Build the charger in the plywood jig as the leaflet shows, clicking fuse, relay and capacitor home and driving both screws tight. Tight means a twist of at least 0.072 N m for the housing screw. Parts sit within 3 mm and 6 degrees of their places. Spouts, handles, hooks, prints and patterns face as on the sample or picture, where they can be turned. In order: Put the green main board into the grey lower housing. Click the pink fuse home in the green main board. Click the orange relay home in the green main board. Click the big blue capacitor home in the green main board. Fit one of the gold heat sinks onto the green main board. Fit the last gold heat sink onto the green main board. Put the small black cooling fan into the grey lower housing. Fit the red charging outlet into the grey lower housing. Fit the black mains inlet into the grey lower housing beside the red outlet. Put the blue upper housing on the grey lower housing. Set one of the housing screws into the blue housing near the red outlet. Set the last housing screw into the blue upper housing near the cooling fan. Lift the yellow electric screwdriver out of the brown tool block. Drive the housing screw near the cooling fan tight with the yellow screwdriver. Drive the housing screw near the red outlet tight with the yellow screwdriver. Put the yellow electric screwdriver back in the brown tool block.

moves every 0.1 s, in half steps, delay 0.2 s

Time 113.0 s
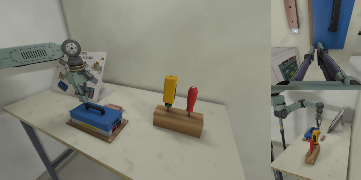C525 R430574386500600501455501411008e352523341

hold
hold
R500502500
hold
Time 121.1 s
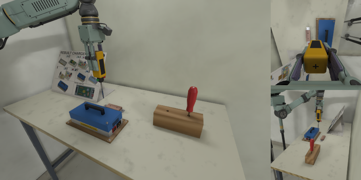C525 R454531381501600500456501410042e374501350

R432500516e459486460
R454500510501502502500e475494474
R478500506e489500490
R493500503
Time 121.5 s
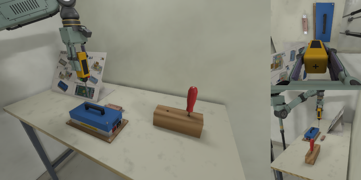C525 R435531385501600500455500410042e362501341

hold
hold
hold
R496510497
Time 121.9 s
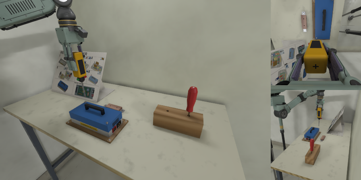C525 R432532386500600500455500411042e360502340

R493522494499498498500
R494526496
R497520499
R500514500
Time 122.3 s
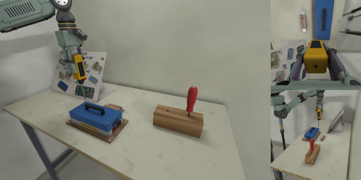C525 R431535385501600500456500410042e359503340

R499510498
R500510500
R500510500
R500512500
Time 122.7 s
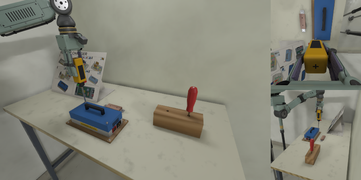C525 R431538385501600500456501410042e358505340

hold
hold
R501512502
hold
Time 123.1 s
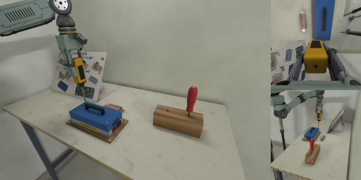C525 R431538385501600500456501410042e358505339

R501514502
hold
hold
hold
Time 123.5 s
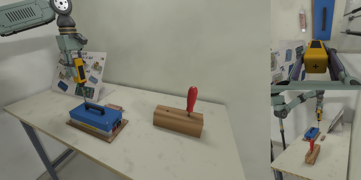C525 R431538385501600500456501410042e358505340

R500514500
hold
hold
hold
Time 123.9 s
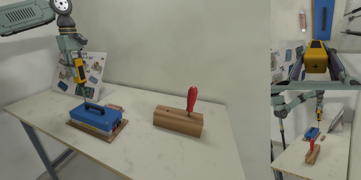C525 R431538385501600500456501410042e358505340

hold
hold
hold
hold
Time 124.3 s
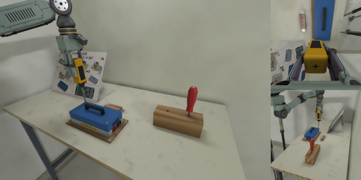C525 R431538385501600500456501410042e358505340

hold
hold
hold
hold
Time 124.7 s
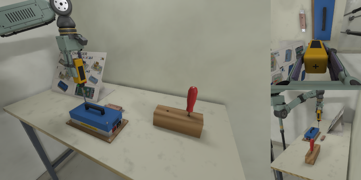C525 R431538385501600500456501410042e358505340

hold
R500512500498502501500
hold
hold
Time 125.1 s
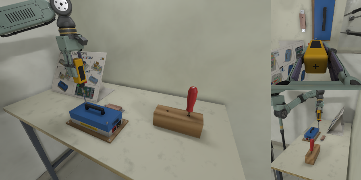C525 R431538385501600500456501410042e358505340

hold
hold
R500510500
hold
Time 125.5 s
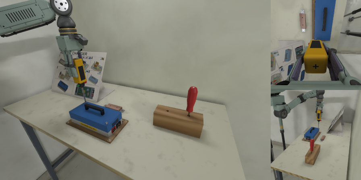C525 R431538385501600500457500410042e358505340

R500510500500502500500
R500506500500498500500
R500504500498494501500
R500500500498492501500
R500496500500494500500
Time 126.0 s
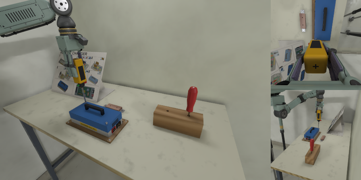C525 R431538385501600500457500409042e358505339

R500492500500496500500
R500482500
R501470497
R511462486
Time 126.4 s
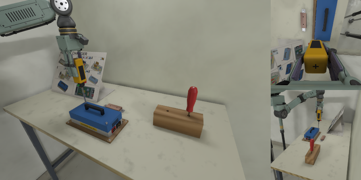C525 R431538385501600500462500408042e358504339

R529454469
R551456448
R563466433500502500500
R570480423
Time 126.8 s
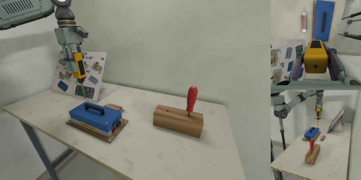C525 R434531382501600500462500408042e360500339

R571488420500504500500
R569496421500506500500e534470506
R569508421499508498500e537490522
R566518425499508498500e544508537
